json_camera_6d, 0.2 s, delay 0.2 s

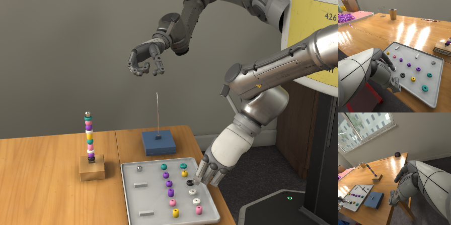R -63 -113 1386, 15 83 -53, -98 8 -16, 15, tips 16 29 122, 18 73 123, 7 47 80, -11 44 71. L 74 145 1072, -36 66 66, 47 -48 74, 13, tips 16 -30 122, 18 -72 124, 7 -46 80, -11 -43 71. Base. Camera 617, 0 -91 -42
{"right": {"position": [-0.063, -0.113, 1.386], "rotation": [0.093, -0.551, -0.830, -0.984, 0.079, -0.163], "gripper": 0.015, "thumb": [0.016, 0.029, 0.122], "index": [0.018, 0.073, 0.123], "middle": [0.007, 0.047, 0.080], "ring": [-0.011, 0.044, 0.071]}, "left": {"position": [0.074, 0.145, 1.072], "rotation": [-0.802, -0.581, 0.140, 0.474, -0.477, 0.740], "gripper": 0.013, "thumb": [0.016, -0.030, 0.122], "index": [0.018, -0.072, 0.124], "middle": [0.007, -0.046, 0.080], "ring": [-0.011, -0.043, 0.071]}, "base": [0.000, 0.000, 0.000]}

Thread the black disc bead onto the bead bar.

{"right": {"position": [-0.063, -0.113, 1.386], "rotation": [0.093, -0.551, -0.829, -0.984, 0.079, -0.163], "gripper": 0.015, "thumb": [0.016, 0.028, 0.122], "index": [0.018, 0.073, 0.123], "middle": [0.007, 0.047, 0.080], "ring": [-0.011, 0.043, 0.071]}, "left": {"position": [0.074, 0.146, 1.072], "rotation": [-0.802, -0.581, 0.140, 0.475, -0.477, 0.740], "gripper": 0.012, "thumb": [0.016, -0.030, 0.122], "index": [0.017, -0.071, 0.124], "middle": [0.007, -0.047, 0.079], "ring": [-0.011, -0.043, 0.071]}, "base": [0.000, 0.000, 0.000]}
